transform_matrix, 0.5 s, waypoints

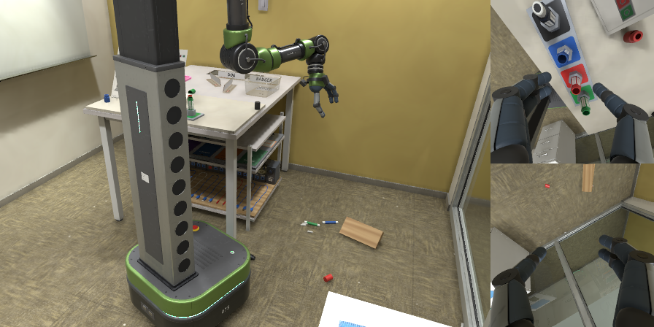R 440 -378 956, 37 -28 -88, 93 11 35, 80, tips 0 -49 146, 12 48 147, -12 48 147. L 292 454 939, 0 0 -100, 98 -22 0, 62, tips 0 40 146, 12 -39 146, -12 -39 147. Base. Camera -867 -1128 1437, 66 60 -45, 68 -73 2
right matrix: 0.007 0.929 0.369 0.440 0.953 0.106 -0.284 -0.378 -0.303 0.354 -0.885 0.956; gripper: 0.080; thumb: 0.000 -0.049 0.146; index: 0.012 0.048 0.147; middle: -0.012 0.048 0.147
left matrix: 0.221 0.975 -0.004 0.292 0.975 -0.221 0.001 0.454 0.000 -0.005 -1.000 0.939; gripper: 0.062; thumb: 0.000 0.040 0.146; index: 0.012 -0.039 0.146; middle: -0.012 -0.039 0.147
base: 0.000 0.000 0.000

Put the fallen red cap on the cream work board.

right matrix: 0.062 0.978 0.202 0.267 0.917 0.024 -0.398 -0.505 -0.394 0.209 -0.895 0.956
left matrix: 0.760 0.650 -0.003 0.342 0.650 -0.760 -0.001 0.344 -0.002 -0.001 -1.000 0.963
